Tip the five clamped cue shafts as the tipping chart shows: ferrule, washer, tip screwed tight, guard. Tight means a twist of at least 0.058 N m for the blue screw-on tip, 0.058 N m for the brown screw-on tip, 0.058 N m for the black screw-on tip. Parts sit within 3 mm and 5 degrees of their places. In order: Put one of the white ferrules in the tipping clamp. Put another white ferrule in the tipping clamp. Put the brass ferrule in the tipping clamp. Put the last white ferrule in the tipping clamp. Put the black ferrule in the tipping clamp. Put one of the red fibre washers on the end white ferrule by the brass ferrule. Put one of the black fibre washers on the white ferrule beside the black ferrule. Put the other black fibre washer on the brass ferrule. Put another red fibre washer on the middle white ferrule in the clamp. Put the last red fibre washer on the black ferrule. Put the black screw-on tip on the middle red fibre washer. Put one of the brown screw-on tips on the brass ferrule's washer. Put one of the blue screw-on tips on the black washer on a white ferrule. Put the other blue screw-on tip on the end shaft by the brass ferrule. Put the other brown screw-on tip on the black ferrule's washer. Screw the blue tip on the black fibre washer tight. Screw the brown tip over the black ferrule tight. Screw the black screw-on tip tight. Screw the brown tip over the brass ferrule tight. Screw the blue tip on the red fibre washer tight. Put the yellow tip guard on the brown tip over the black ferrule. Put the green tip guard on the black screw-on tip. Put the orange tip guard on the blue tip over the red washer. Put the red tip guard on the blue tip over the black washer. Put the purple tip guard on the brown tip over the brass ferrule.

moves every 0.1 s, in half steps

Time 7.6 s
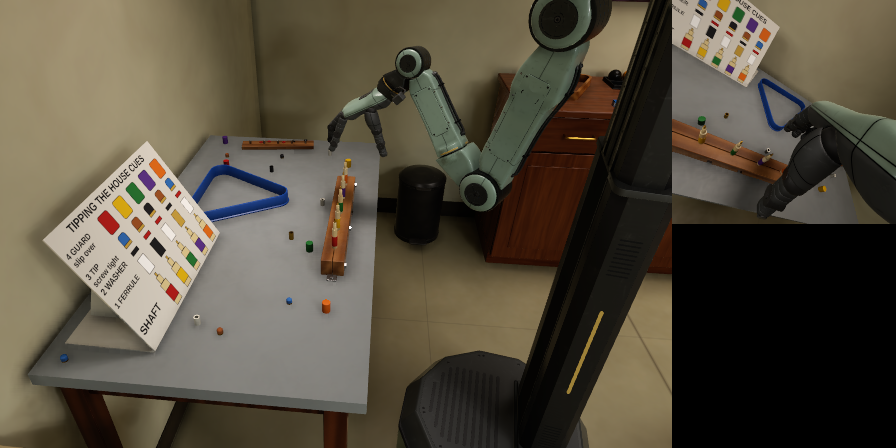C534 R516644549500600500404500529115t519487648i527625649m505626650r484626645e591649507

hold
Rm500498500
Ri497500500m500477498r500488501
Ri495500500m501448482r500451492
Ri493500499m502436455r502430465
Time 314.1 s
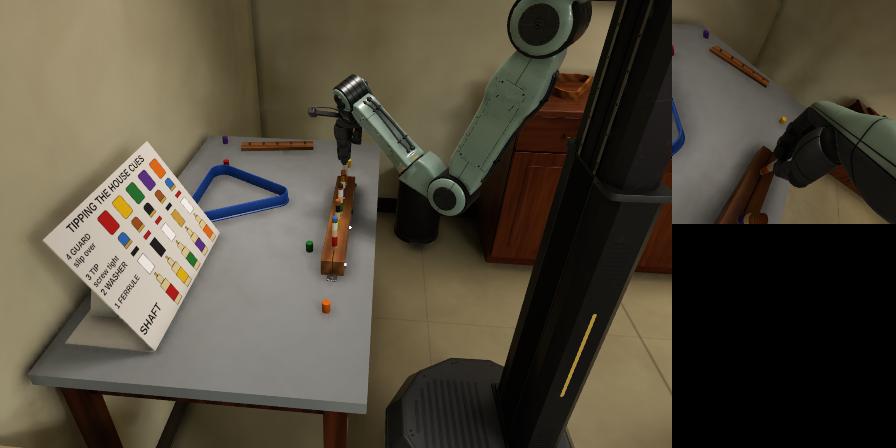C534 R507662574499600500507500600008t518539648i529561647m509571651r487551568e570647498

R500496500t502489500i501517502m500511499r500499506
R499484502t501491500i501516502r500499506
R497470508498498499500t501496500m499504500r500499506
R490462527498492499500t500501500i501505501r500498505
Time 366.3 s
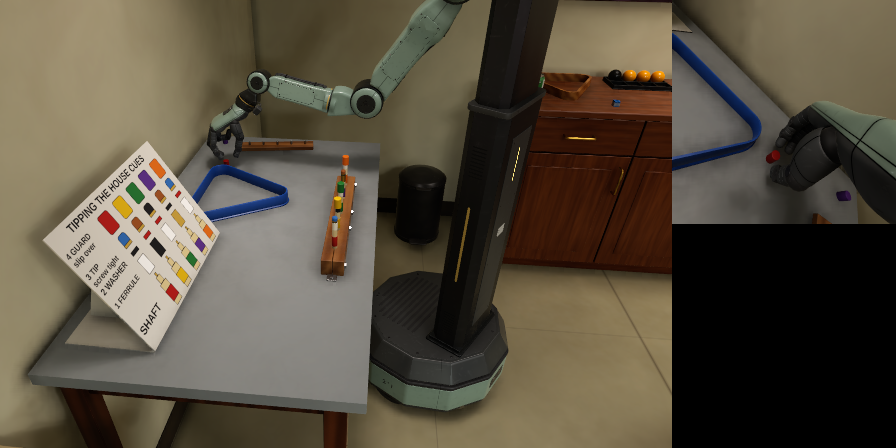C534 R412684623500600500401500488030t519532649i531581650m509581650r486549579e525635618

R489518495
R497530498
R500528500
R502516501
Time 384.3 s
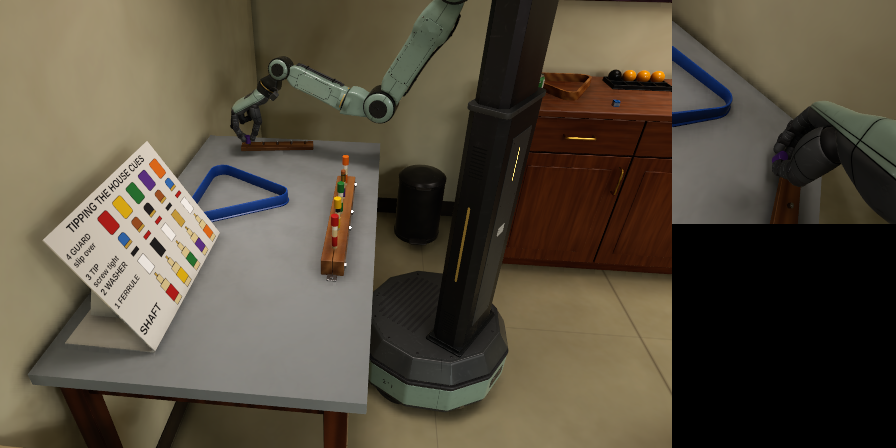C534 R427677641499600501400499501009t520541648i530569650m508569649r486552568e538642622

R569482422498470496500
R569480422500468497500
R568480421498468499500
R568482421497470498500
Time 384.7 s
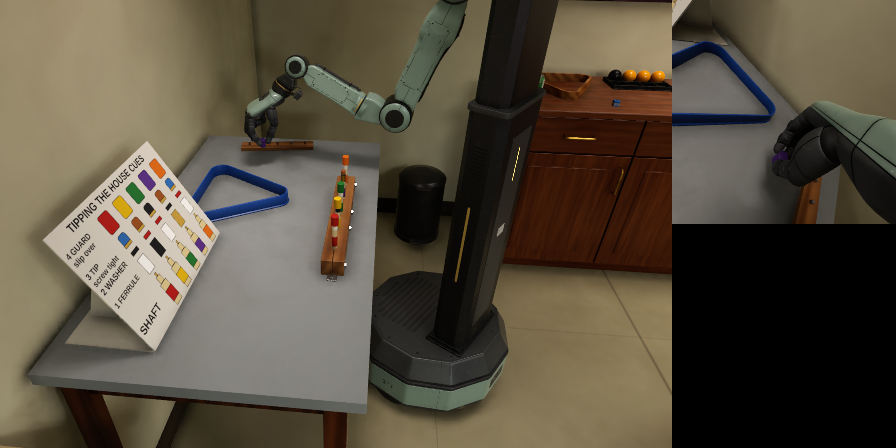C534 R443673624499600501402499479009t520541648i530569650m508569649r486552568e550647617

R569482422498470496500
R570480420498468496500
R568478421498468499500
R568478421498470499500
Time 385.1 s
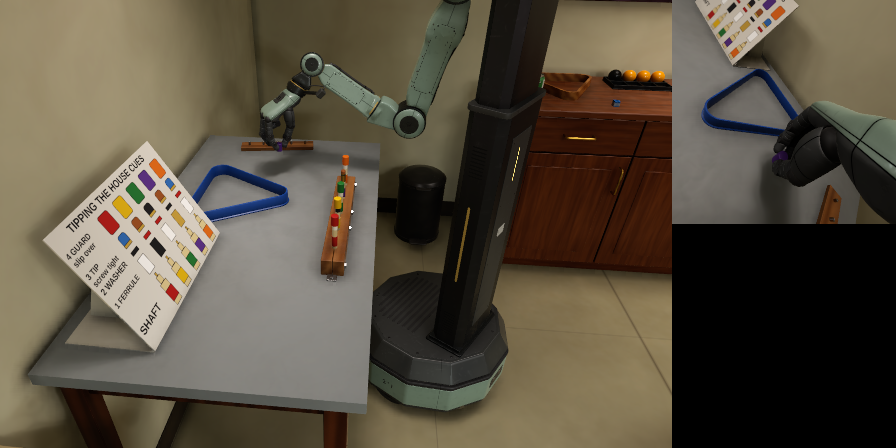C534 R458668607499600501410499457009t520541648i530569650m508569649r486552568e560650613

R569480419498470496500
R569478419498468496500
R568478421498468499500
R569478422498470499500
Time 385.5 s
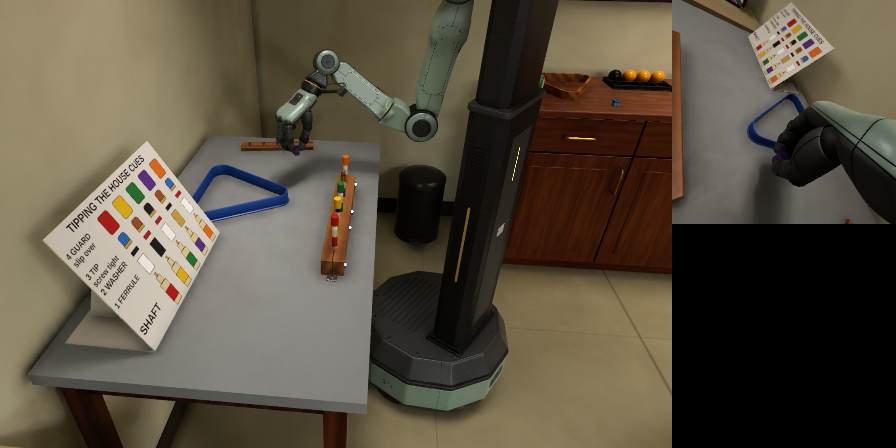C534 R473663590499600501422500437009t520541648i530569650m508569649r486552568e567651610

R569476422497470498500
R569476422497470498500
R569476422500470497500
R569476422500468497500
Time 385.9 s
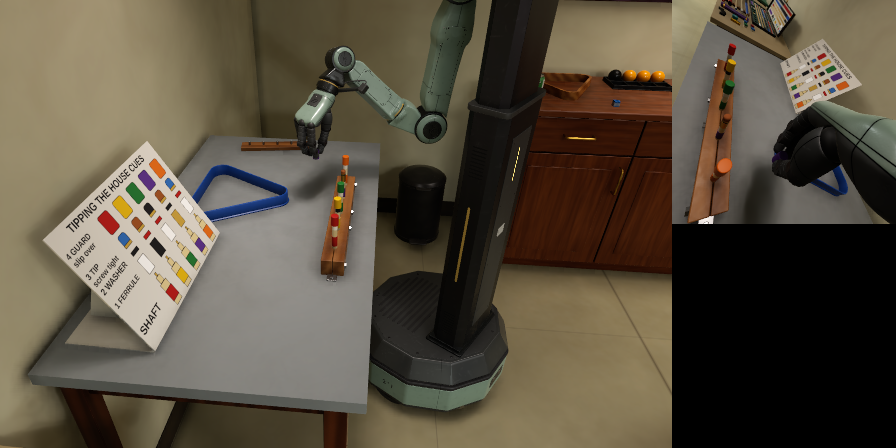C534 R489658573499600501438500422009t520541648i530569650m508569649r486552568e573652609

R569476422498468499500
R562480429497472498500
R552488442497478498500
R539496457498486499500
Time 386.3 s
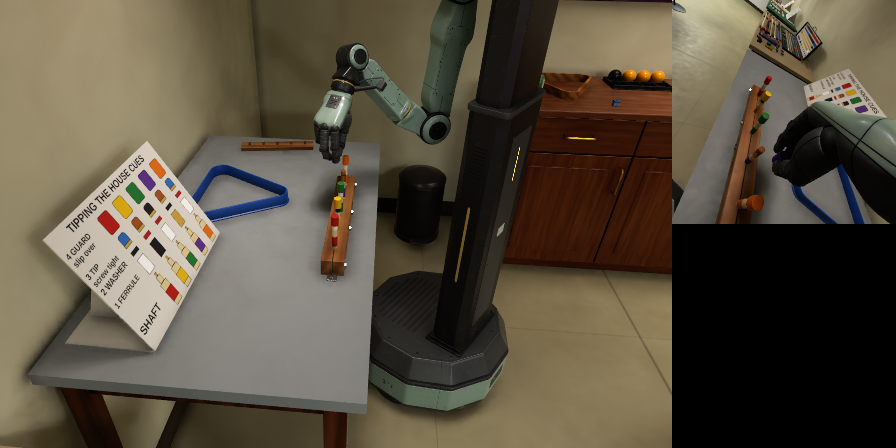C534 R502654558499600501455500411009t520541648i530569650m508569649r486552568e574652608

R526504472498492499500
R515506483
R506506492
R501504496
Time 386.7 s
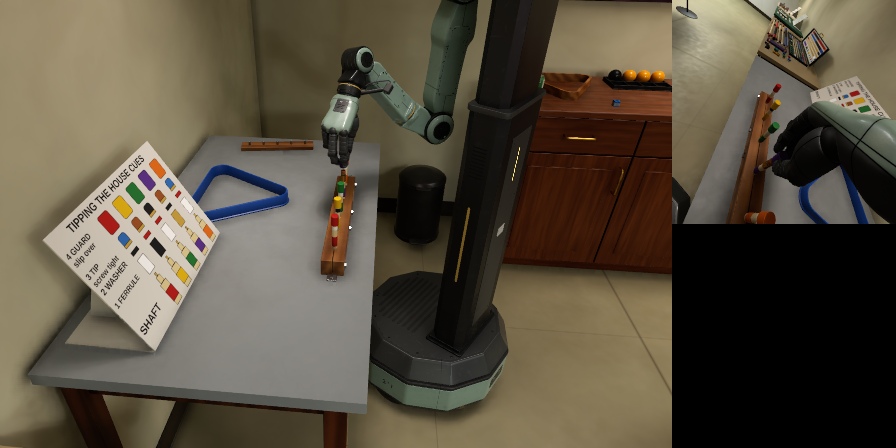C534 R506655554500600500458500409009t520541648i530569650m508569649r486552568e576652608

R501502498498500499500
R500500500
hold
hold
hold
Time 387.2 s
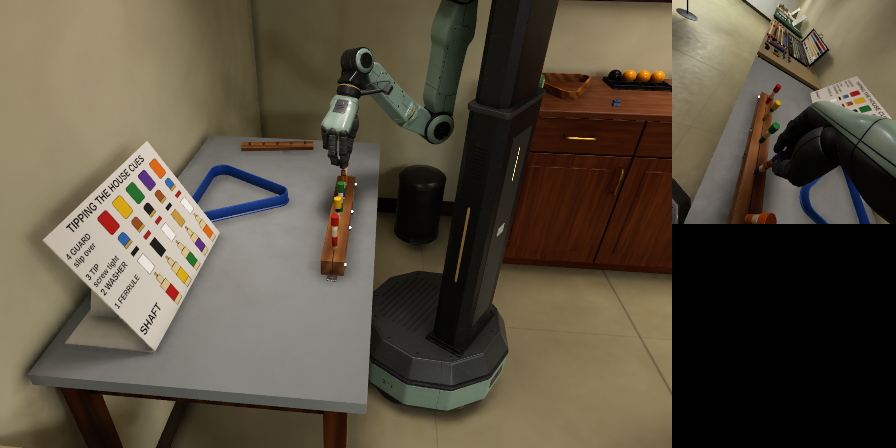C534 R506655554500600500458500409009t520541648i530569650m508569649r486552568e577652608

R500504500
R503510500
R503512500
R500514500
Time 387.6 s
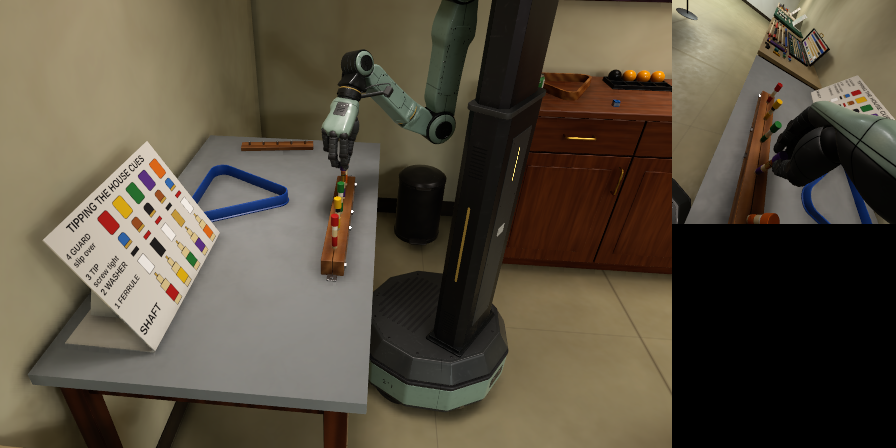C534 R507657554500600500458500409009t520541648i530569650m508569649r486552568e578652609

R500516500
R500518500
R500516500
R500516500
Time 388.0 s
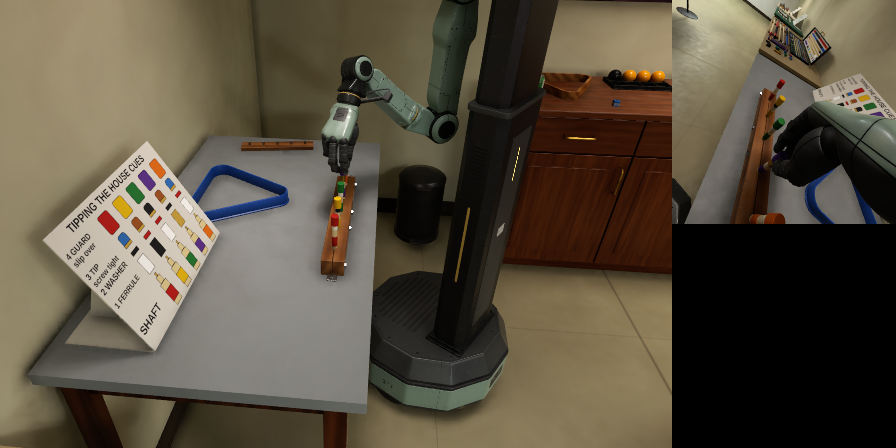C534 R507661554500600500458500409009t520541648i530569650m508569649r486552568e580652610

R500514500
R500510500
hold
hold
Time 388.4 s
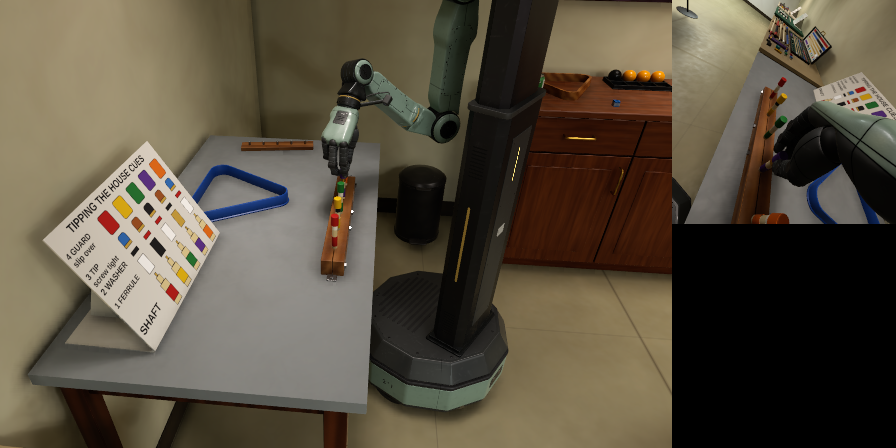C534 R507663554500600500458500409009t520541648i530569650m508569649r486552568e582652610

hold
R500502500t500505499i500498500m500498500
Rt500501500i500499500m500499500
Rt500499500i500501500m500501500
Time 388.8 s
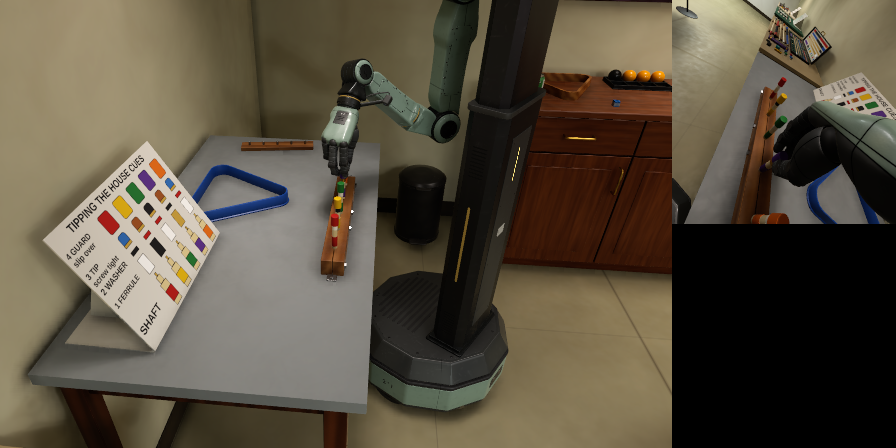C534 R507663554500600500458500409011t519539649i531570650m508570650r486552568e582652610

hold
Rt500499500i500501500m500501500
Rt500499500i500502500m500502500
Rt500495500i500506500m500506500r500500501
R500498500t500491500i500510500m500510500r500498505
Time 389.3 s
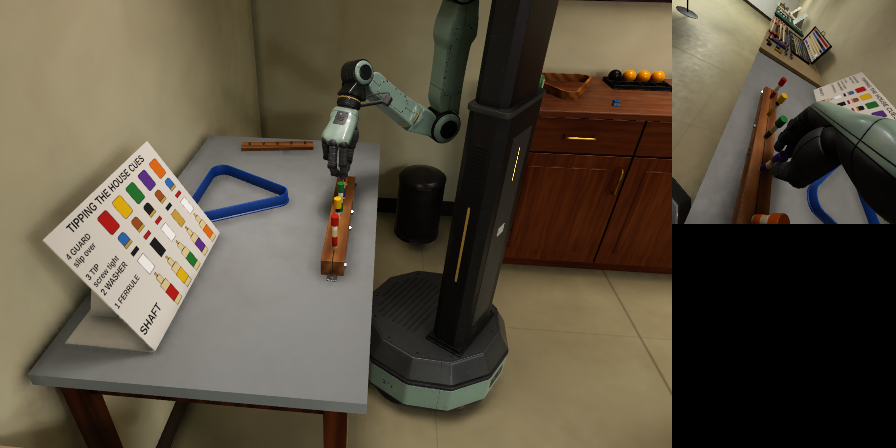C534 R507663554500600500458500409019t519536649i531574650m508575649r486552568e582652610

R500484500t500489500i500512500m500511500r500499506
R500470500t500489500i500512500m500511500r500499506
R500468500t500489500i500511500m500511500r500499506
R500470500i500508500m500509500r500498505
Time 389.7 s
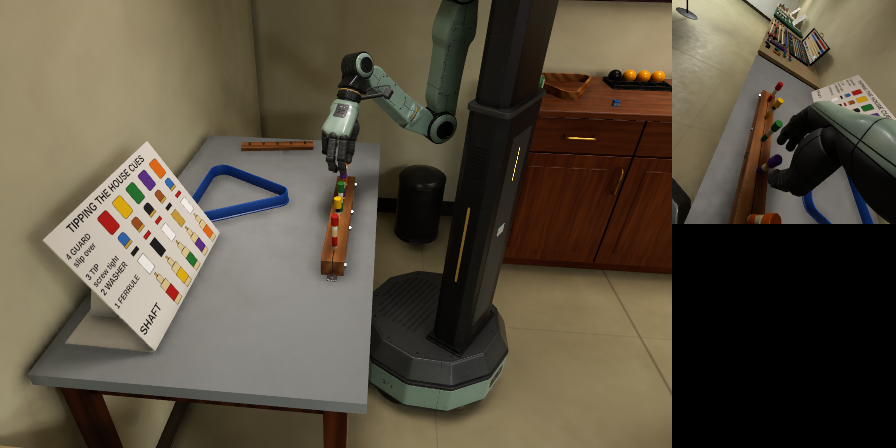C534 R507657554500600500458499409048t519522649i531589650m508589649r486550577e579652609

R500470500r500498504
R502474501501500498500i500502500
R500484500
hold
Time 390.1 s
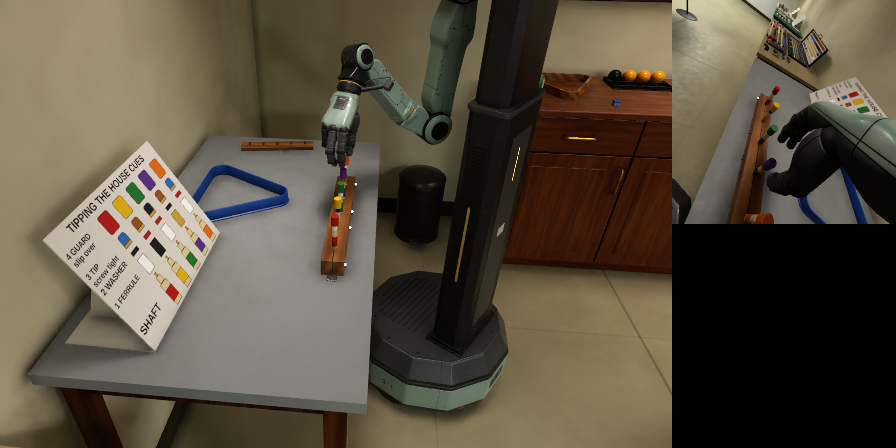C534 R507652554500600500458500409054t519520649i531592650m508593649r486548579e575652607

hold
hold
hold
R499492502e500492500
R500476500e500476500
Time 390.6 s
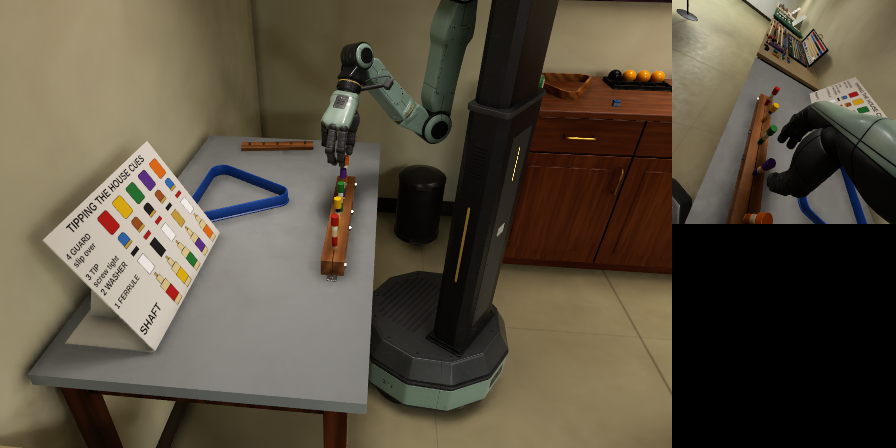C534 R506651554501600500458500409054t519520649i531592650m508593649r486548579e574651607

R500460500e500462500
R502450501e497456498
R500448500e494458498
R500454500e497458498
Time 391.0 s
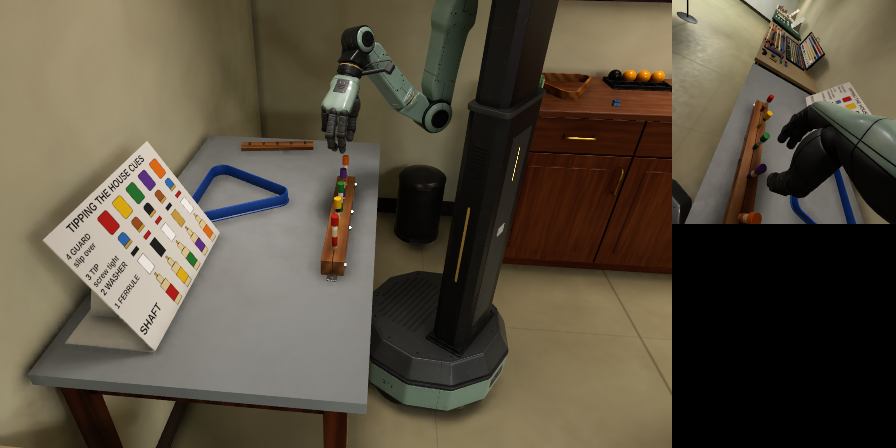C534 R507640554500600500458500409054t519520649i531592650m508593649r486548579e573642607

R500458500e500458500
R500460500e502458501
R500468500e508460503
Re509474504
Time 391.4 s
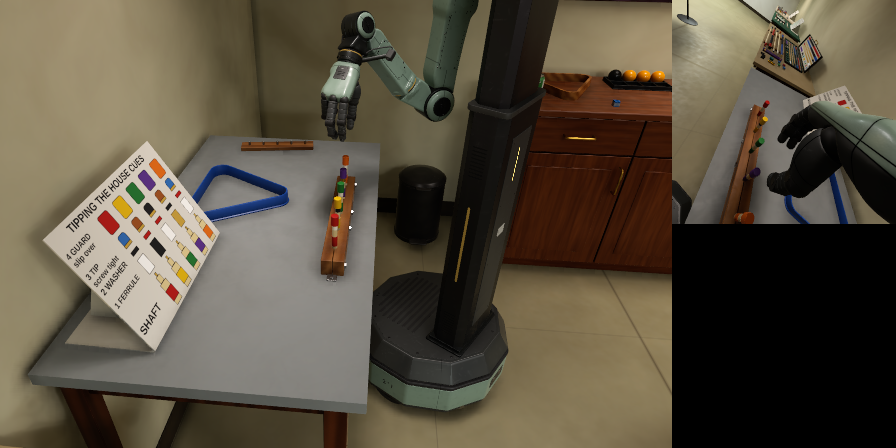C534 R507632554500600500458500409054t519520649i531592650m508593649r486548579e574633607

R500498500
hold
hold
R500498500
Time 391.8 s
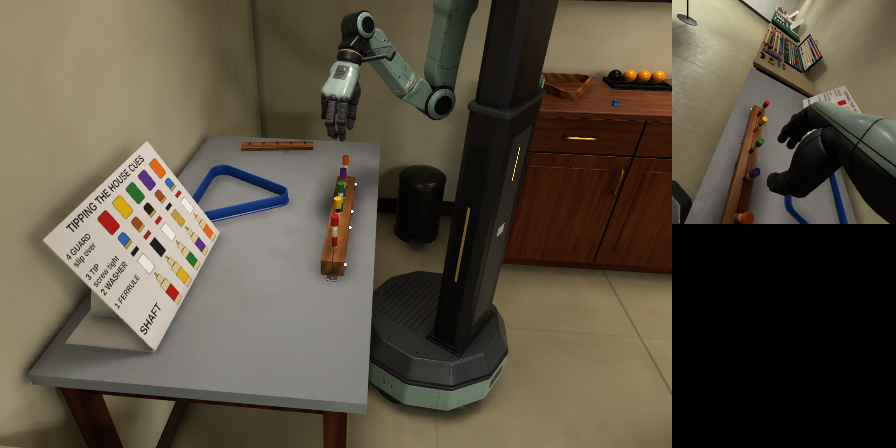C534 R507633554500600500458500409054t519520649i531592650m508593649r486548579e575632607

hold
hold
hold
hold
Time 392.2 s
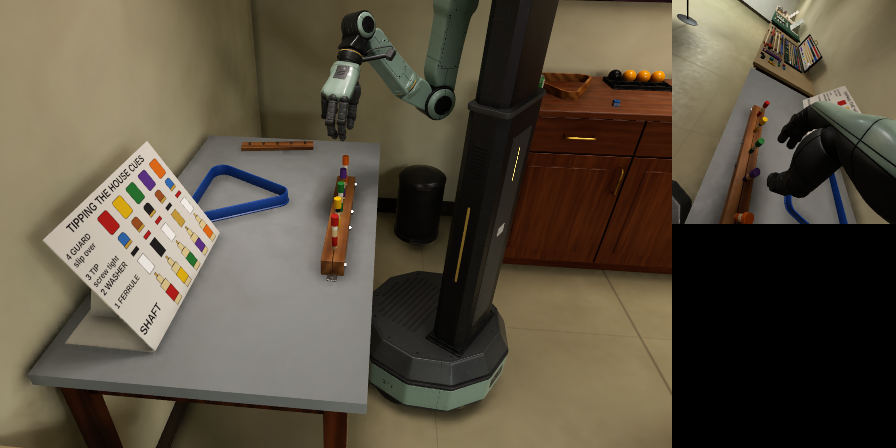C534 R507633554500600500458500409054t519520649i531592650m508593649r486548579e575632607

hold
hold
hold
hold
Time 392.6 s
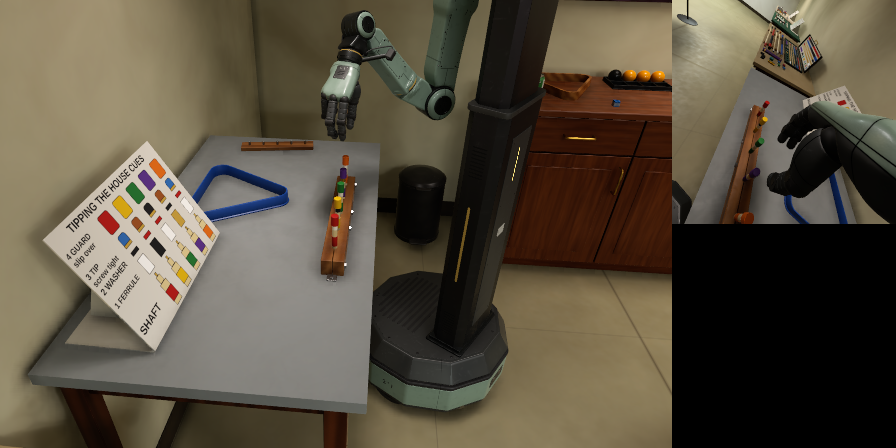C534 R507633554500600500458500409054t519520649i531592650m508593649r486548579e575632607

done
